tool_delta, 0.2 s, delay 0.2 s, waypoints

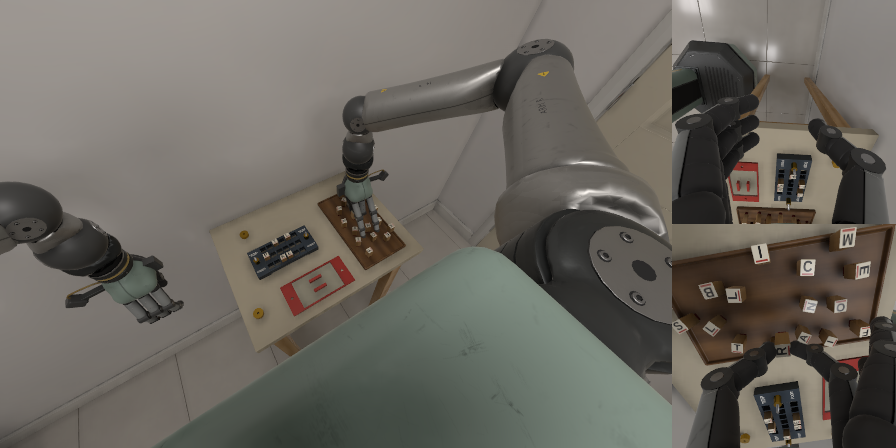R 59 611 462, 2 100 -5, 46 -5 -89, 11, tips 0 -16 144, 23 89 139, 0 12 146, -23 88 140. L -388 552 180, 0 100 0, -52 0 86, 52, tips 0 35 145, 23 -34 147, 0 -34 147, -23 -34 147. Base. Head -31 56. Camera 1500, 0 83 56, 100 0 0

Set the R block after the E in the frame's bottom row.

R401503492491492496489t500511496i500497502m500482492r500491505 L500500500500500500499t500499500i500500500m500500500r500500500 B500500500 E503500
